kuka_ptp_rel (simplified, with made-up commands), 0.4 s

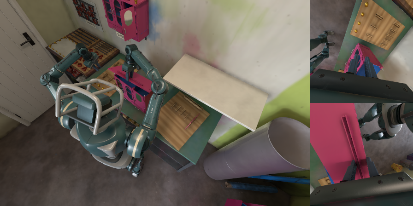R joints 119 1 -98 61 136 -103 -15, 428 43 446, -30 6 -95, -93 21 30, 31. L joints 94 67 -69 101 95 -101 -58, 466 340 389, 21 -11 -97, 98 -4 21, 20. Torso joints 495. Base. Camera -138 -344 1234, 48 16 -86, 36 -93 3

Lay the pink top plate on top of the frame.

R: PTP_REL {A1 -3.50, A2 -10.57, A3 -2.11, A4 -18.04, A5 -2.75, A6 -1.01, A7 -2.25}
R: GRIP(0.1)
L: PTP_REL {A1 0.10, A2 -0.08, A3 0.03, A4 0.00, A5 0.02, A6 -0.12, A7 0.09}
